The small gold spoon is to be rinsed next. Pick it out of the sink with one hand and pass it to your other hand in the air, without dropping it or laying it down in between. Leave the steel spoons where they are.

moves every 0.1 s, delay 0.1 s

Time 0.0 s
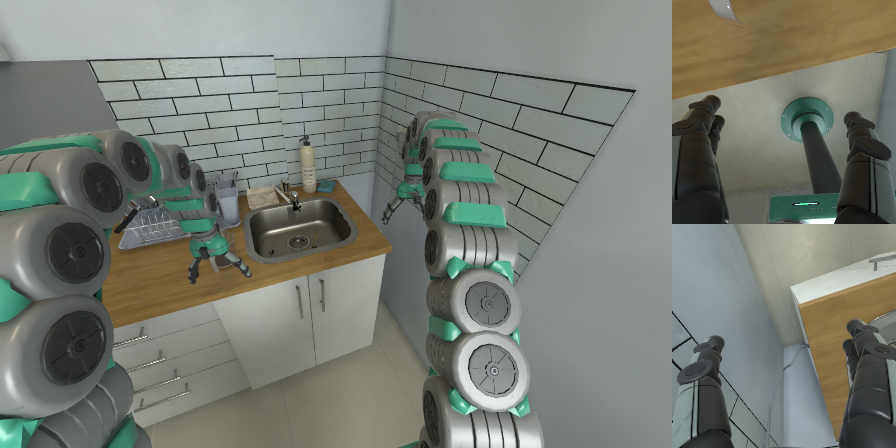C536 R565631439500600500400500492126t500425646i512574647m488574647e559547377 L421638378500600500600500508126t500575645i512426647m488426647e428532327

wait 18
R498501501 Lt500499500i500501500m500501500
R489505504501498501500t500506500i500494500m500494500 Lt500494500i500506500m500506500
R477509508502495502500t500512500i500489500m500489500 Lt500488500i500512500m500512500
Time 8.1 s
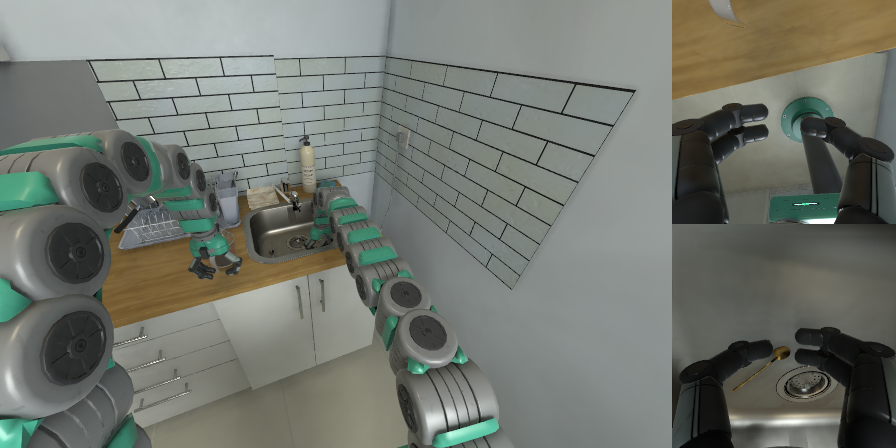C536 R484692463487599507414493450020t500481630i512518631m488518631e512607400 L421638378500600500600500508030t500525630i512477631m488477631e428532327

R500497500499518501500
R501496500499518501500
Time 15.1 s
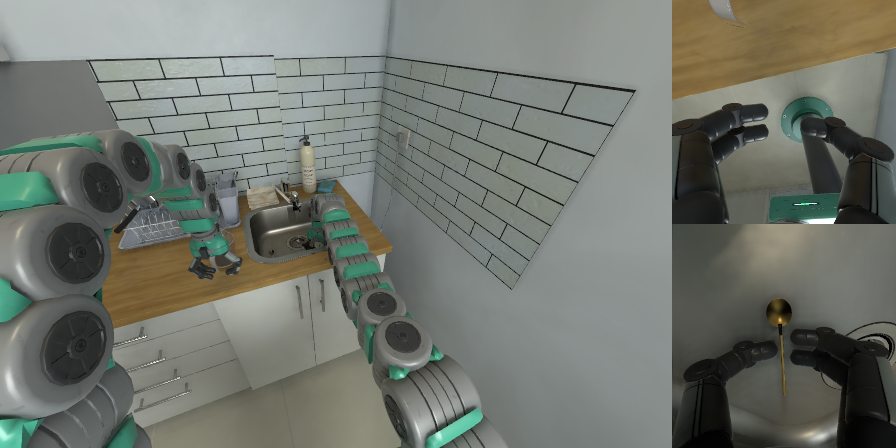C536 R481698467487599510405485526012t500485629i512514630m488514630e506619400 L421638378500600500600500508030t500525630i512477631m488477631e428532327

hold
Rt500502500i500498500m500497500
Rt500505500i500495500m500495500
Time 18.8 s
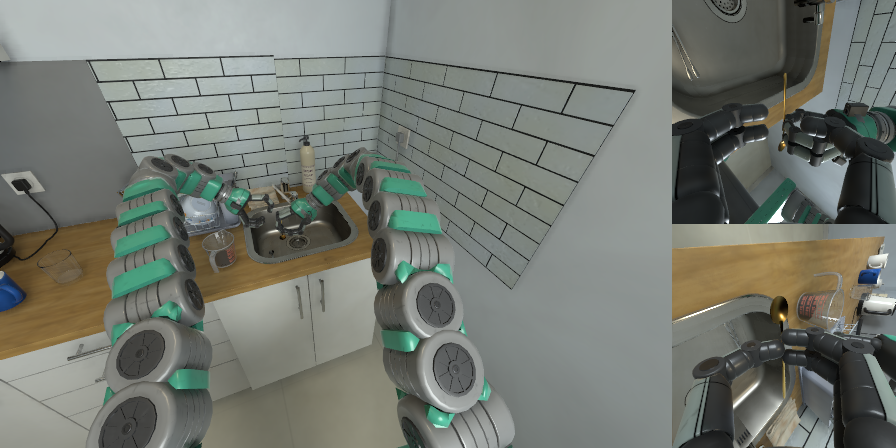C536 R456634424426565484437424486000t500492629i512506631m488505631e528563382 L445627437574565517563424514030t500525630i512477631m488477631e407577364

hold
L500500500
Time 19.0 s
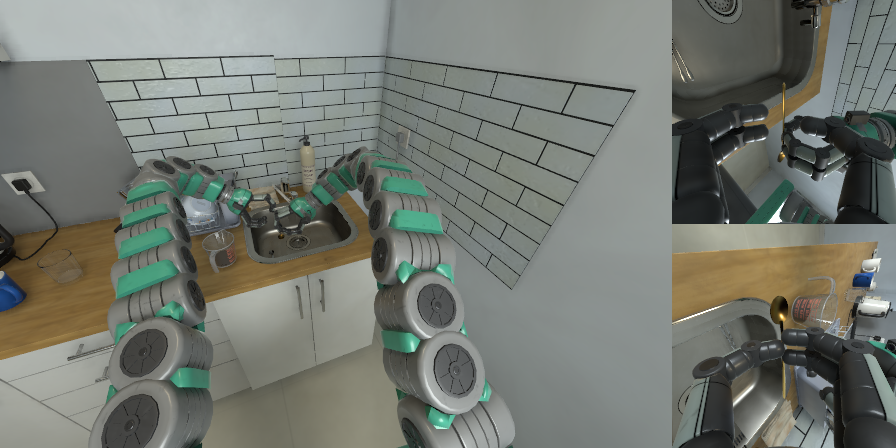C536 R455633424426565483437424486000t500492629i512506631m488505631e528563382 L446627437574564517563424514030t500525630i512477631m488477631e407576364

R500500500500499501500 Lt500498500i500503500m500503500
L503503501499500500500t500496500i500505500m500505500
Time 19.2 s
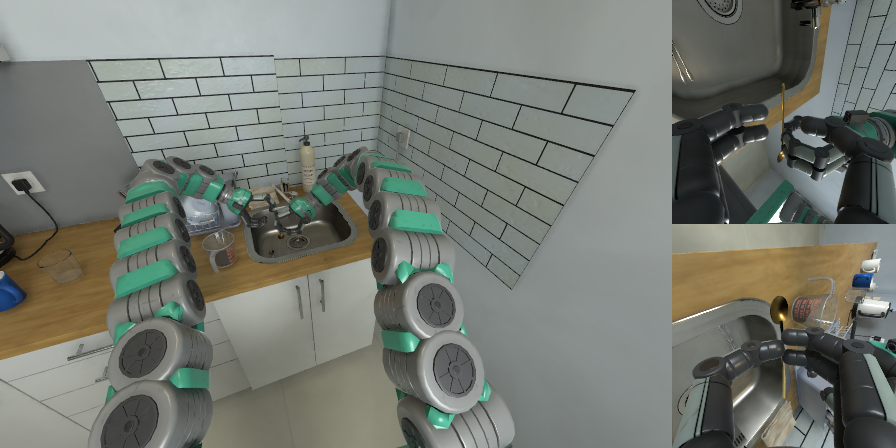C536 R455633424425564483437424486000t500492629i512506631m488505631e528563382 L446627437575564517563423514030t500525630i512477631m488477631e407576364

R500500501500500500500 L507507502t500496500i500505500m500505500
R500500501 L511511503498500499500t500496500
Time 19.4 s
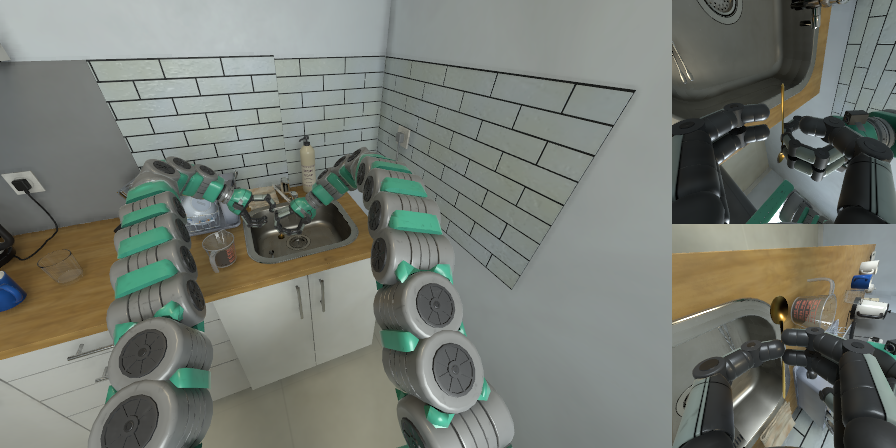C536 R455633424425564482438423485000t500492629i512506631m488505631e528564382 L446627437575564517563424515027t500523630i512479631m488479631e408577364

L513512503498500499500t500497500
L512512503498500499500t500498498i500503498m500503498
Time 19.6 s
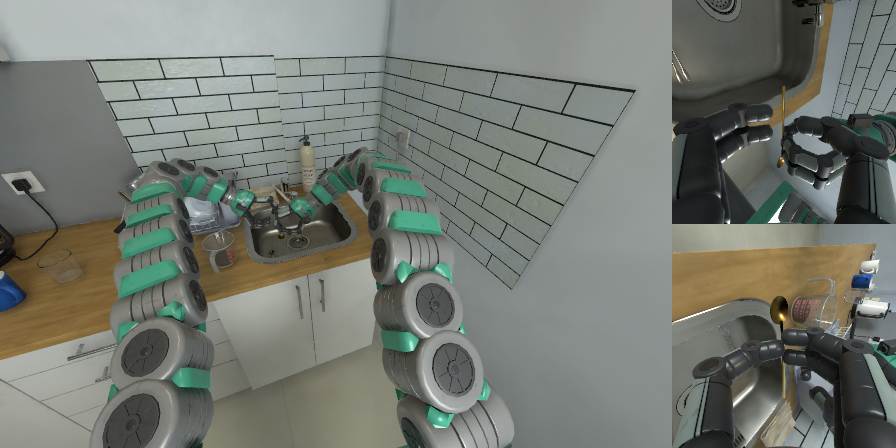C536 R455633424425564482438423485000t500492629i512506631m488505631e528563382 L448630438575564516562423516022t500521630i512482631m488482631e409578365

L511510503t500500499i500501500m500501500
L508508502499500499500t500498499i500502499m500502499
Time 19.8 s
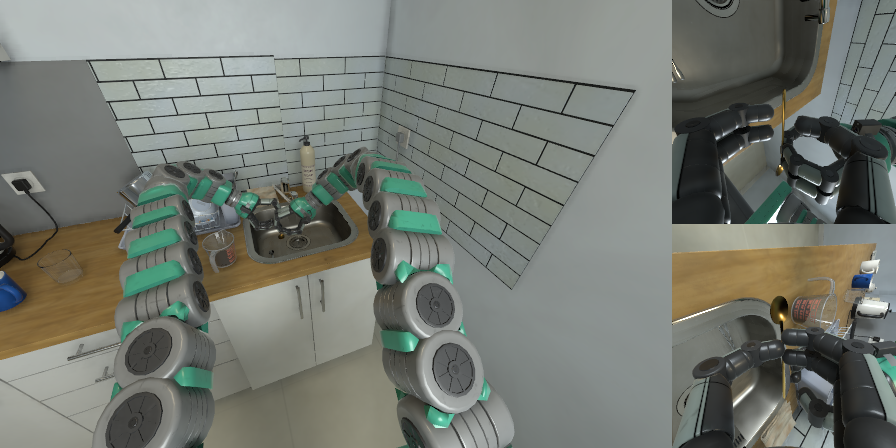C536 R455633424425564482438423485000t500492629i512506631m488505631e528563382 L452633438575564515562423517018t500519629i512484630m488484630e411581367

L507506501t500495498i500504499m500504499
L503504501t500499501i500499501m500499501
